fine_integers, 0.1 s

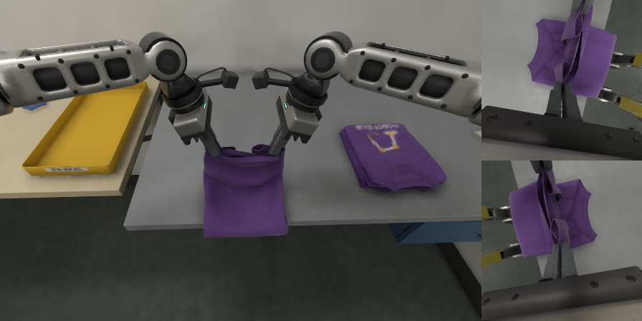R 472 -75 941, -2 29 -96, 100 2 -2, 3. L 470 57 942, 0 -30 -95, -100 -3 1, 4. Base. Head 0 49. Camera 118 0 1303, 66 0 -75, 0 -100 0
47248,-7450,94104,-20312,-20748,-2893,311,46988,5724,94226,20822,-20255,3065,417,0,0,0,6,8507

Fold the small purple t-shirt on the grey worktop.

45178,-7451,95604,-20470,-21102,-3557,70,44819,5723,95724,20975,-20596,3744,73,-1,1,0,-12,8486
